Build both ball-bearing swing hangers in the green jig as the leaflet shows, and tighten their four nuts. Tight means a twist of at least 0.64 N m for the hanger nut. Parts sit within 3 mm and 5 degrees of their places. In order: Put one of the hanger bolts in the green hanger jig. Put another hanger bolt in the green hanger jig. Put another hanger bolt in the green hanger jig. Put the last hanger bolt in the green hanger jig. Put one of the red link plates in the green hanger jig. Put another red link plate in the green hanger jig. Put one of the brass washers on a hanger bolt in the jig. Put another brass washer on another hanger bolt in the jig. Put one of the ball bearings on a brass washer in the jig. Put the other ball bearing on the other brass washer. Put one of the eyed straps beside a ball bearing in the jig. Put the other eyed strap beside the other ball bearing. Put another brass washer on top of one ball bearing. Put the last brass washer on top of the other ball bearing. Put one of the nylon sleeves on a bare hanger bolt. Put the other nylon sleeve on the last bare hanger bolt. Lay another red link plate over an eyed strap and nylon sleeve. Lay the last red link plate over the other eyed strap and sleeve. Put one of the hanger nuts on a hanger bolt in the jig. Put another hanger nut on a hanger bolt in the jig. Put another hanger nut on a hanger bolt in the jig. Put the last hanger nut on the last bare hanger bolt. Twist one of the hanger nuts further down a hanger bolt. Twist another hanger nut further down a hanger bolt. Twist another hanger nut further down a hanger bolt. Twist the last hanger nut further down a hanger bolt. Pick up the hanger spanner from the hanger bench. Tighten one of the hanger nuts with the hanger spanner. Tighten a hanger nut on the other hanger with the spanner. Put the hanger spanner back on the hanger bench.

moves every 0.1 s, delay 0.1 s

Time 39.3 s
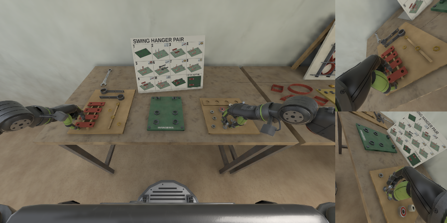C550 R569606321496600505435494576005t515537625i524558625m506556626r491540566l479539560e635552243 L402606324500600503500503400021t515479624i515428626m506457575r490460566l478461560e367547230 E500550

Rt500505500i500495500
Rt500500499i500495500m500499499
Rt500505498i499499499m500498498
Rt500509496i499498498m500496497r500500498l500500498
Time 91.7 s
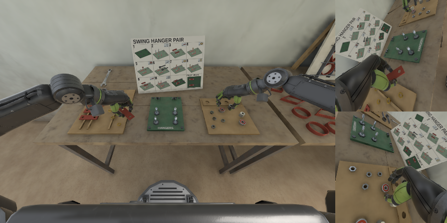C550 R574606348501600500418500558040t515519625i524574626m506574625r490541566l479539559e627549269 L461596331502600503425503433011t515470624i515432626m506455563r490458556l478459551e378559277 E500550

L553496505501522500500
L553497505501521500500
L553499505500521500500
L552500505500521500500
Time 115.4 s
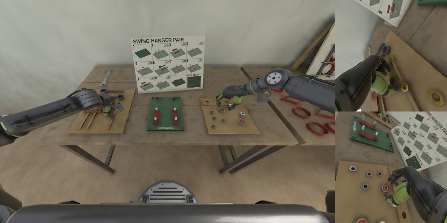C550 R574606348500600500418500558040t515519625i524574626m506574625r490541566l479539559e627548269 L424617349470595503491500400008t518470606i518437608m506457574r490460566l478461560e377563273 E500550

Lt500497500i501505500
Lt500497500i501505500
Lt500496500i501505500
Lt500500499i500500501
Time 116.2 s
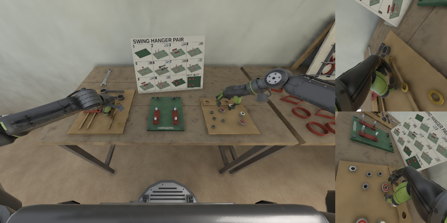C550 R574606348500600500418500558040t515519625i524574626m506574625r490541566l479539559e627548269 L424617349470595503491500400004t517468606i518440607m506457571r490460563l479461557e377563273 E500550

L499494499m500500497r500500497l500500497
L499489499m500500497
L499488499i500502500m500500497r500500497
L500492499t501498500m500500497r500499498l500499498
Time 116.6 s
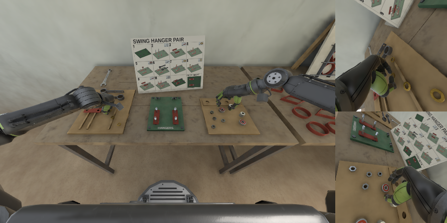C550 R574606348500600500418500558040t515519625i524574626m506574625r490541566l479539559e628548269 L423613349470595503491500400000t517465605i519444606m506457568r490460561l479461555e376561273 E500550

Lt500497502i500503502m500500506r500500505l500500505
Lt500497501i500503501
Lt499497501i500504501
Lt500496500i500503500
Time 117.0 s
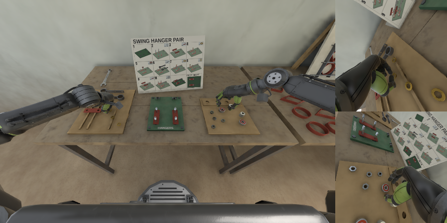C550 R574606348500600500418500558040t515519625i524574626m506574625r490541566l479539559e628548269 L424613349470595503491500400000t518462606i519447608m506457573r490460565l479461560e377561273 E500550

Lt500496500
Lt500496500
L500499499500502499500t500512500i498487499
L499498499499505497500t499514500i498483499
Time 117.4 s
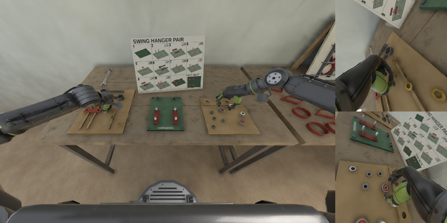C550 R574606348500600500418500558040t515519625i524574626m506574625r490541566l479539559e628548269 L424613349470595503490500401000t517461607i519446608m506457574r490460566l478461560e376561273 E500550

L498497499499508495500t500515500
L498497499499509494500
L498498499499509494500t500503500
L499498499499509494500
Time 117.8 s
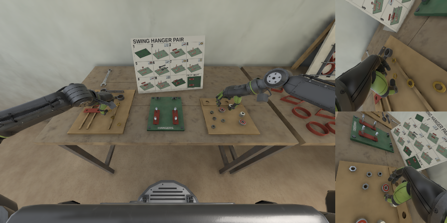C550 R574605348500600500418500558040t515519625i524574626m506574625r490541566l479539559e628548269 L423612349480598504475499403016t517475607i517431608m506457574r490460566l478461560e374560268 E500550

L499498499499509494500
L499497499499508494500
L499498499499506496500
hold
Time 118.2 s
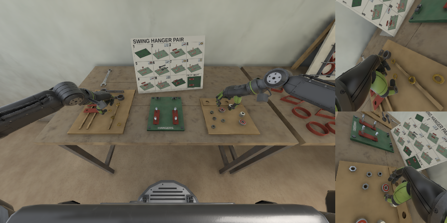C550 R574605348500600500418500558040t515519625i524574626m506574625r490541566l479539559e628548269 L423612349487599505466500406016t517475607i517431608m506457574r490460566l478461560e372559265 E500550

L500499499
hold
hold
L500507499
L499514499
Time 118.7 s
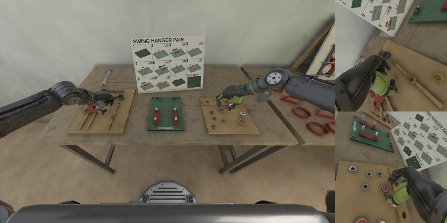C550 R574605348500600500418500558040t515519625i524574626m506574625r490541566l479539559e628548269 L423613349487599505465500406016t517475607i517431608m506457574r490460566l479461560e372559265 E500550

L499513499
L500508499
hold
L500501498
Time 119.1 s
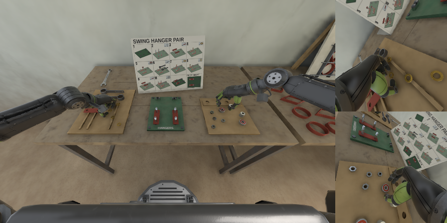C550 R574605348500600500418500558040t515519625i524574626m506574625r490541566l479539559e628548269 L423617349487599505466500406016t517475607i517431607m506457574r490460566l479461560e372560265 E500550

hold
L500501499i500500501
hold
L500500499
Lt501495500i501504501
hold
Li500505501
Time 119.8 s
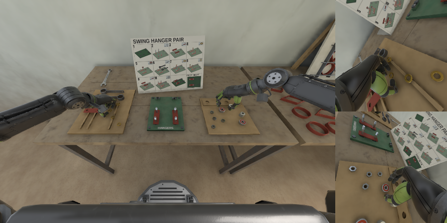C550 R574606348500600500418500558040t515519625i524574626m506574625r490541566l479539559e628548269 L423617349487599505466500406011t518471607i518434607m506457574r490460566l479461560e372560265 E500550

Li500505501
Lt500499500
L499500498t500499500i501505500
Lt500497500i501505500
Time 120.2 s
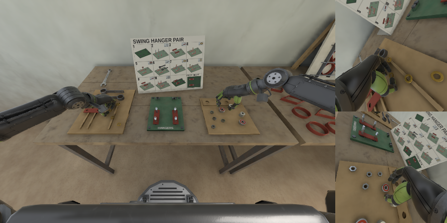C550 R574606348500600500418500558040t515519625i524574626m506574625r490541566l479539559e627548269 L423617349487599505465500406007t518470607i518438608m506457574r490460566l478461560e372560265 E500550

Lt500497500i501505500
Li500502501
Lt500499498i500502499l500500499
Lt500497498i500503498m500500497r500500497l501500497
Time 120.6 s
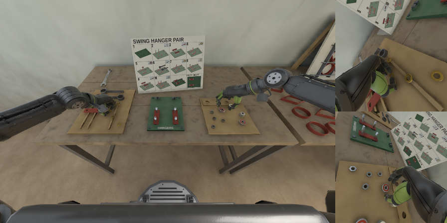C550 R574606348500600500418500558040t515519625i524574626m506574625r490541566l479539559e627548269 L423617349487599505465500406005t518469607i518441608m506457574r490460566l478461559e372560265 E500550

L500497499
L500493499t500495498i500505498m500500497r500500497
L500489499i501505498m500500497r500500497l500500498
L500489499m500500497l500500498
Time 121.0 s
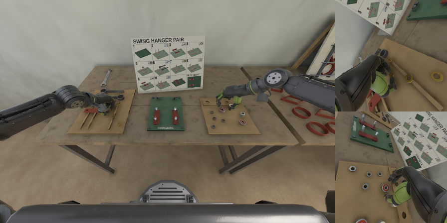C550 R574606348500600500418500558040t515519625i524574626m506574625r490541566l479539559e628548269 L423615349487599504465500406005t518469607i518440608m506457570r490460562l479461557e372560265 E500550

L500492499m500500497r500500497l500500498
Lm500500497r500499497l500499498
hold
Lm500500497l500499498
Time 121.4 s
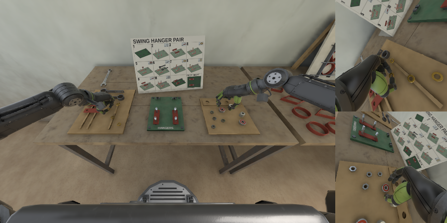C550 R574605348500600500418500558040t515519625i524574626m506574625r490541566l479539559e628548269 L423613349487599504465500406005t518468607i518440608m506456566r490459559l479460554e372559265 E500550

L501498499500501499500
L508491499500504499500m500499498r499499499
L516484498500508500500
L530483497499515501500
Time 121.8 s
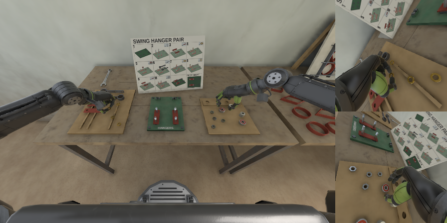C550 R574605348501600500418500558040t515519625i524574626m506574625r490541566l479539559e628548269 L427610349488599505460500408005t518468607i518440608m506456564r490459558l478459553e373559266 E500550

L542486497499520501500
L548488497499523500500e512499525
L548490496498523499500e514499526
L548490496498523499500e517501528
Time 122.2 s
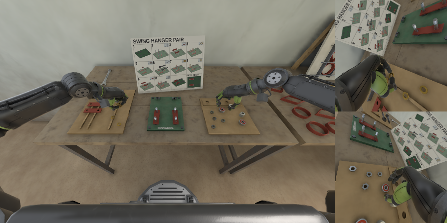C550 R574606348500600500418500558040t515519625i524574626m506574625r490541566l479539559e627548269 L449605347490599507429498429005t518468607i518440608m506456564r490458558l478459553e378559276 E500550

L549491496499524499500e520501530
L549491496499524499500e523500531
L548492496499523500500
L548494496499524499500
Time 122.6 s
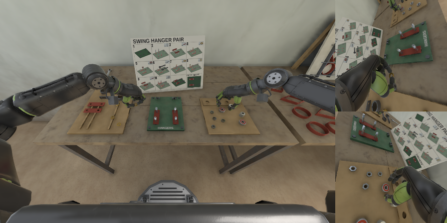C550 R574606348500600500418500558040t515519625i524574626m506574625r490541566l479539559e627548269 L468601346492599508411497455005t518468607i518440608m506456564r490458558l478459553e388559289 E500550

L548496497498524499500
L548496497498523499500
L548496497499523498500
L548498497499523498500
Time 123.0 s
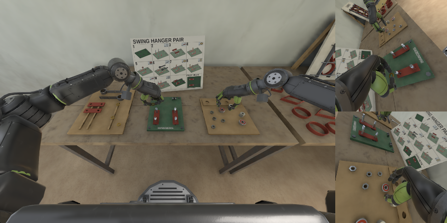C550 R574606348500600500418500558040t515519625i524574626m506574625r490541566l479539559e627548269 L493600345498600507400498495005t518468607i518440608m506456564r490458558l478459553e403561302 E500550

L547499497499523498500e544500524
L542499497499521498500e541499519
L535500497499518499500e538503514
L522506498500511499500
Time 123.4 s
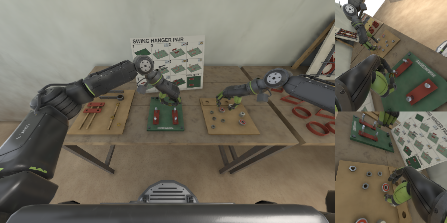C550 R574606348500600500418500558040t515519625i524574626m506574625r490541566l479539559e627548269 L510600343501600505403500524005t518468607i518440608m506456564r490458558l478459553e421562310 E500550

L510511499500505499500
L502508499
hold
L499500499501500500500
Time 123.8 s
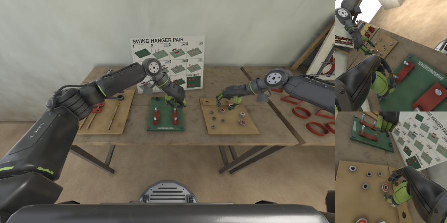C550 R574606348500600500418500558040t515519625i524574626m506574625r490541566l479539559e627548269 L512603343502600505404501526005t518468607i518440608m506456564r490458558l478459553e424564311 E500550

hold
hold
L499500499
L498501499
L499502500
